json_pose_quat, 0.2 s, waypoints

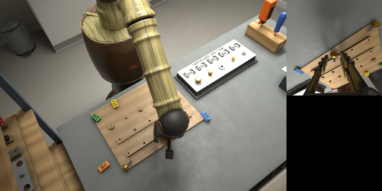R 681 -80 64, -31 5 -95, -43 -90 9, 44. Base. Camera 1026 -256 891, -55 19 -81, 45 89 -9
{"arm": {"position": [0.681, -0.080, 0.064], "rotation": [0.012, 0.962, -0.224, -0.156], "gripper": 0.044}, "base": [0.000, 0.000, 0.000]}

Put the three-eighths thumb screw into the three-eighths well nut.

{"arm": {"position": [0.682, -0.080, 0.056], "rotation": [0.012, 0.961, -0.225, -0.157]}, "base": [0.000, 0.001, 0.000]}
